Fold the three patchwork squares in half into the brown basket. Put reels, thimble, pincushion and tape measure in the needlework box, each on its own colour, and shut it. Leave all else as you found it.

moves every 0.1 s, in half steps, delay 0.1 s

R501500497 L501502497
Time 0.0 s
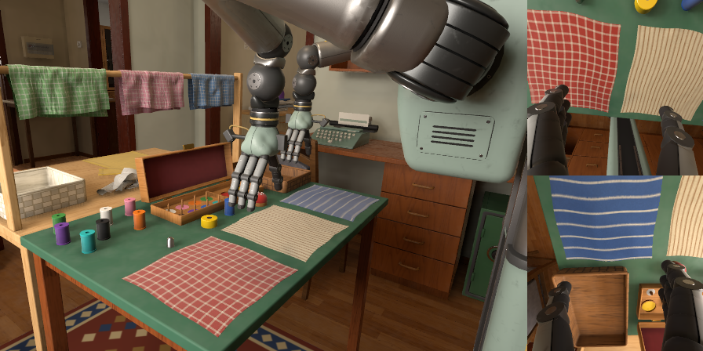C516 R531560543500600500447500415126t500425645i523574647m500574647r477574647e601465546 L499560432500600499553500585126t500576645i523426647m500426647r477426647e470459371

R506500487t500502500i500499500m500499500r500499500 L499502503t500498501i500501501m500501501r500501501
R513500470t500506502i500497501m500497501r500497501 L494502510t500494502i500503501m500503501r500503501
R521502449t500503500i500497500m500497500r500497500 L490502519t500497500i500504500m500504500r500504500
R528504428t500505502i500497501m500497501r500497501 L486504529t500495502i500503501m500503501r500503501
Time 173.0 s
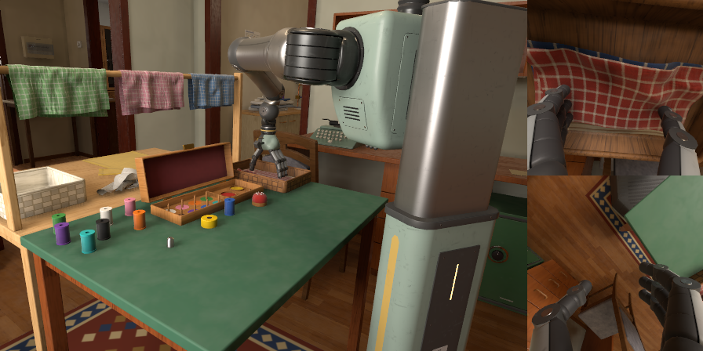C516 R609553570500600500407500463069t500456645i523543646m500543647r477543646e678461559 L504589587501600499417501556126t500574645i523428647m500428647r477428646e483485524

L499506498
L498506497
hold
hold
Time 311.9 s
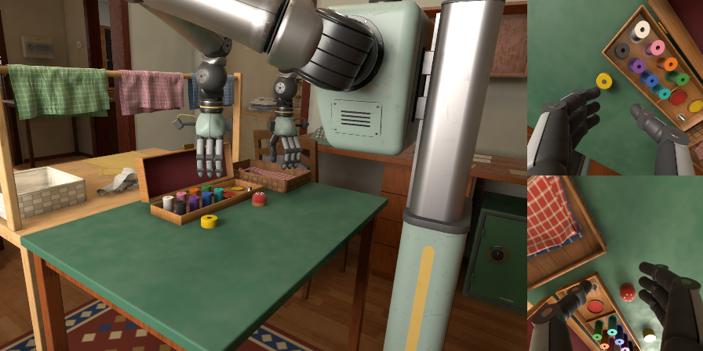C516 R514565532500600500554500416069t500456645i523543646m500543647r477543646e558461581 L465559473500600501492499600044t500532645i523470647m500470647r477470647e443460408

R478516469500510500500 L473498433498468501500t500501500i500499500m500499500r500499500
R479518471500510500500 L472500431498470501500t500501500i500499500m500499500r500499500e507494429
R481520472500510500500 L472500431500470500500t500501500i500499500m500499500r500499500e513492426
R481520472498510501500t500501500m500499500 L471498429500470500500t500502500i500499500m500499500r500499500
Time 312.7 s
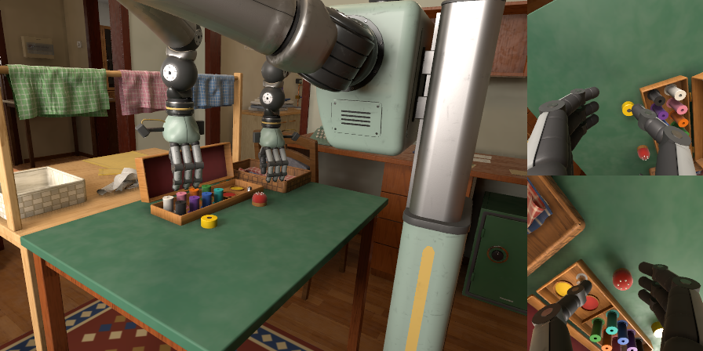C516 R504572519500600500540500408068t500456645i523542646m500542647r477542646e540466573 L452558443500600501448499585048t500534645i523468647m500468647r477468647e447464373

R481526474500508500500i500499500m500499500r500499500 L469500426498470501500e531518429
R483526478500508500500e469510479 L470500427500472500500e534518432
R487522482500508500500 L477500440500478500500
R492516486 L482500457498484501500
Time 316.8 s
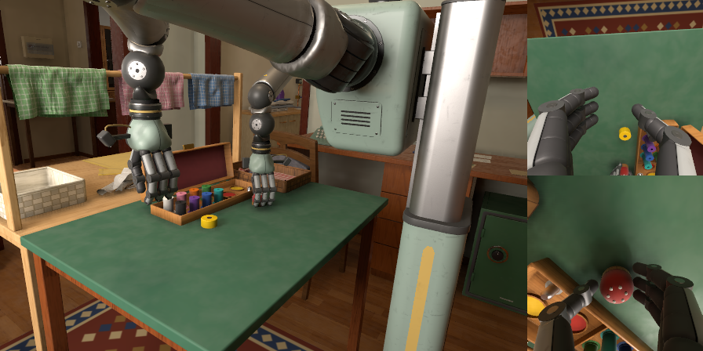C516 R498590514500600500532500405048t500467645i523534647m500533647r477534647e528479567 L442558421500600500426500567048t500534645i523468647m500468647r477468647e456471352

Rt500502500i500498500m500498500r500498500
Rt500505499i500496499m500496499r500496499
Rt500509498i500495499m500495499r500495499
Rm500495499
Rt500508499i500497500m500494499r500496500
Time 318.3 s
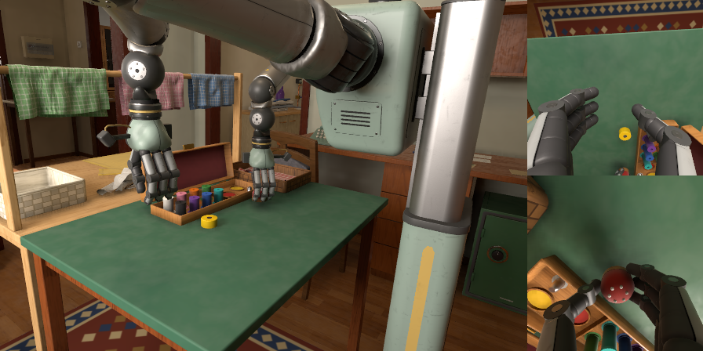C516 R498585513500600500532500405042t500472645i523525646m500532647r477525646e529476568 L442558421500600500426500567048t500534645i523468647m500468647r477468647e456471352

R491470508500488500500t500503499i500501500m500492498r500501500e507472500
R477472513500474500500t500505499m500492499e505476501
R467480519500466500500i500499500r500499500e503478498
R460490523498464501500t500507498i500498500m500492499e501480495
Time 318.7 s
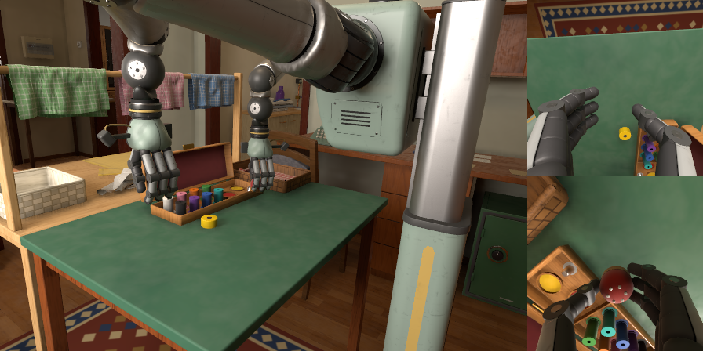C516 R495578515500600500541500409043t500471645i523526646m500531647r477526646e531470567 L442558421500600500426500567048t500534645i523468647m500468647r477468647e456471352

R453498527498464501500r500498500
R446502531501464502500
R445506532501466502500t500505499m500493499
R445506532500468500500t500504499i500501500r500501500
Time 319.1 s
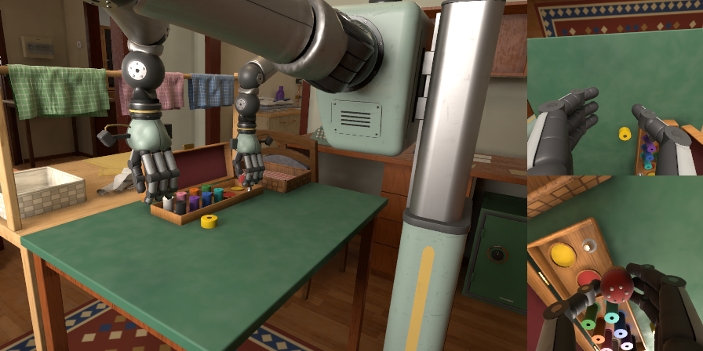C516 R485577521500600500564500423042t500472645i523525646m500532647r477525646e529468566 L442558421500600500426500567048t500534645i523468647m500468647r477468647e456471352

R454508529500472500500t500503500m500494499
R469510518501482502500t500502500i500502500
R479514512501488502500r500501500
R487520510500492500500
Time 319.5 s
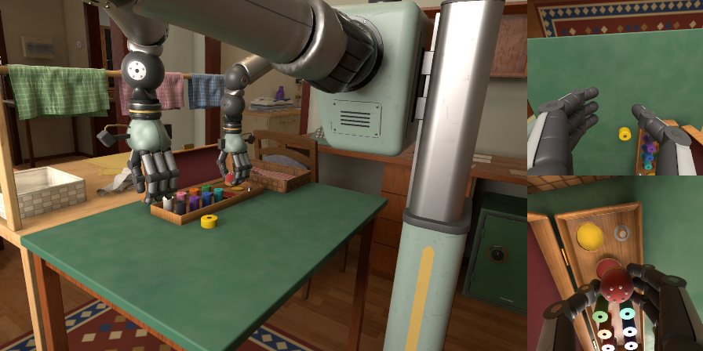C516 R474578527500600500578500438043t500471645i523526646m500532647r477526646e526469562 L442558421500600500426500567048t500534645i523468647m500468647r477468647e456471352

R492522507498496501500t500504499m500493499
R498520504499498503500t500505499i500499500
R501514502m500492499r500499500
hold
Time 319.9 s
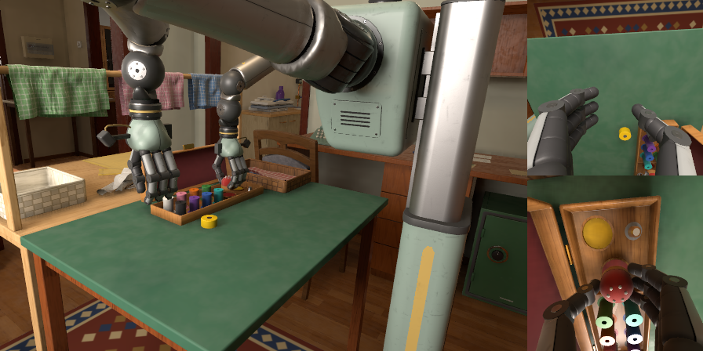C516 R472582528500600500580500441043t500471645i523526646m500531647r477526646e525471562 L442558421500600500426500567048t500534645i523468647m500468647r477468647e456471352

Rm500494499
Rt500504499r500501500
Rt500503499i500501500
R503502501m500495499
R503506501
R503510501t500505499m500493498
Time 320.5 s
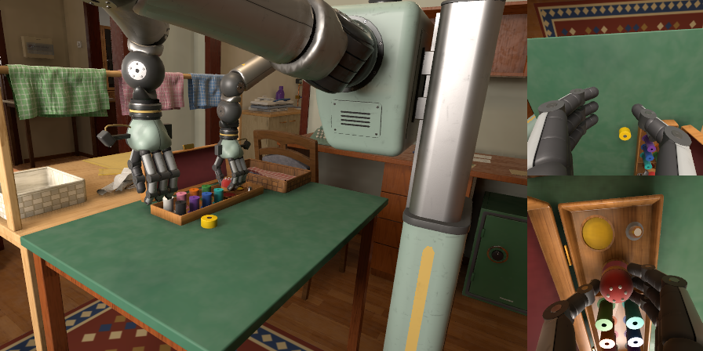C516 R472583528500600500580500441043t500471645i523526646m500531647r477526646e525472562 L442558421500600500426500567048t500534645i523468647m500468647r477468647e456471352

R503512501t500506499i500499500m500492498r500499500
R503514501t500507499i500498500r500498500
R503514501
R503514501
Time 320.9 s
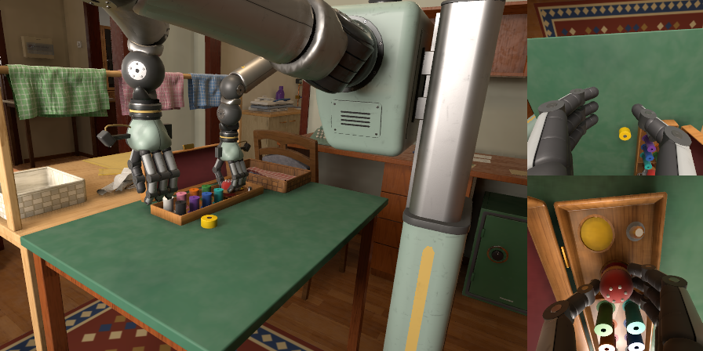C516 R472585528500600500580500441042t500471645i523526646m500531647r477526646e524473562 L442558421500600500426500567048t500534645i523468647m500468647r477468647e456471352

R502514499t500505499i500501500m500493499r500501500
R502514499t500503499m500494499
R503510501t500502499i500502500r500502500
R503506501m500494499
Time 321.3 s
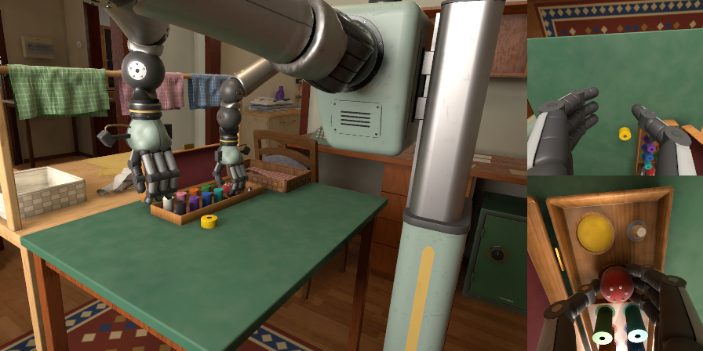C516 R472588528500600500580500440043t500471645i523526646m500532647r477525646e523475562 L442558421500600500426500567048t500534645i523468647m500468647r477468647e456471352

hold
Rt500506499i500499500m500492499r500499500
Rt500509498i500497499m500491498r500497499
Ri500497500
Rt500504499i500499500m500495499r500499500
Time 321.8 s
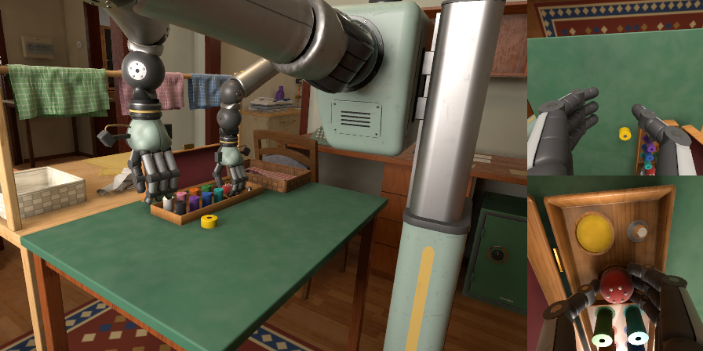C516 R472589528500600500580500440042t500472645i523525646m500532647r477525646e523475562 L442558421500600500426500567048t500534645i523468647m500468647r477468647e456471352

R503504501t500499500i500502500m500499500r500502500
Rm500500501r500503501
Rt500498500i500503500m500501500
Rt500498500i500503500r500503500
Rt500498500m500501500
Rt500498500i500502500m500501500r500502500
hold
Rt500497500i500503500m500504500r500503500
R503500501t500496500i500504501m500505500r500505500
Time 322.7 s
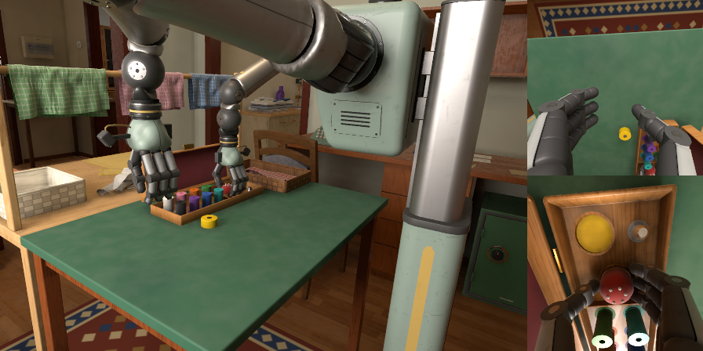C516 R472589528500600500580500440048t500468645i523529646m500534647r477529646e523476562 L442558421500600500426500567048t500534645i523468647m500468647r477468647e456471352

Ri500504501
Rm500500499
Rt500497500i500504500m500501500r500504500
Rt500497500m500501500
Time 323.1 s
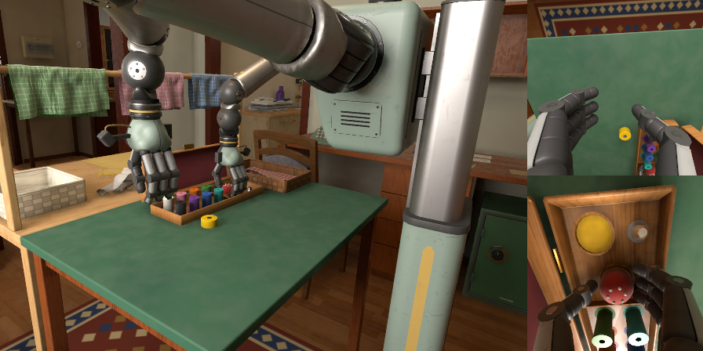C516 R472589528500600500580500441054t500465645i523533647m500537646r477533646e523476562 L442558421500600500426500567048t500534645i523468647m500468647r477468647e456471352

Ri500503500m500499500
hold
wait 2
R503496501e496490493
R503488501t500499500i500501500m500501500r500501500
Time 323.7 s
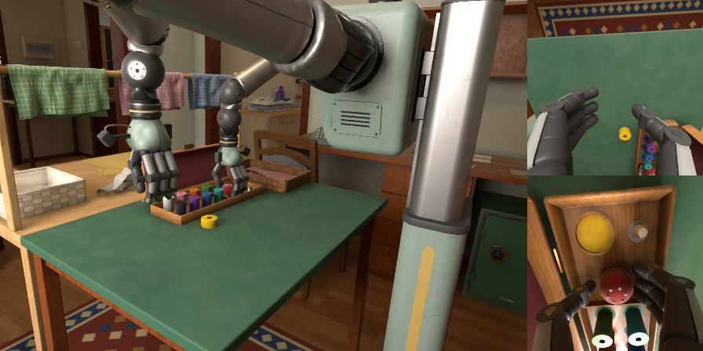C516 R472589528500600500580500441056t500463645i523536647m500537646r477536646e523476562 L442558421500600500426500567048t500534645i523468647m500468647r477468647e456471352

R503480501
R504474500t500498500
R503466498i500501500r500501500
R506462494500504500500m500501500
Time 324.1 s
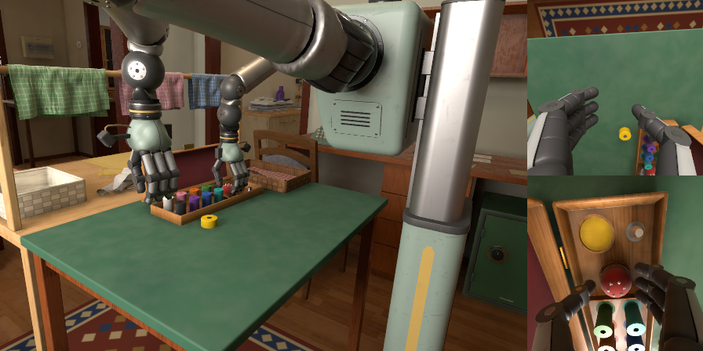C516 R472584528499600500580500440058t500462645i523537647m500537646r477537646e525471562 L442558421500600500426500567048t500534645i523468647m500468647r477468647e456471352

R517458481500514500500i500501500
R524456465500524500500
R524470449499528498500
R519486441499530498500
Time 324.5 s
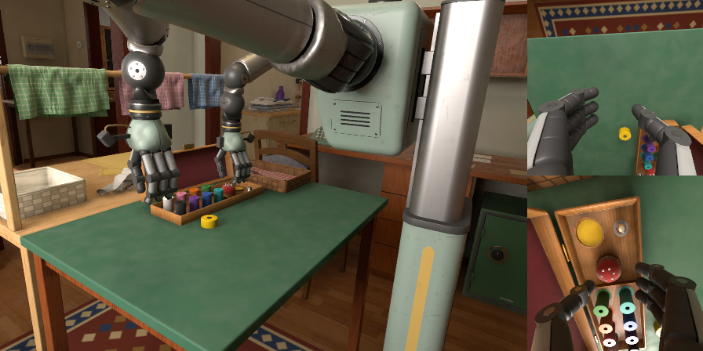C516 R475575523499600500574501433059t500461645i523537647m500538646r477537646e526467563 L442558421500600500426500567048t500534645i523468647m500468647r477468647e456471352

R511496427502530499500e469500467
R504498415500530500500e460504454
R499498406500530500500e456508447
R494500406500530500500e454510441
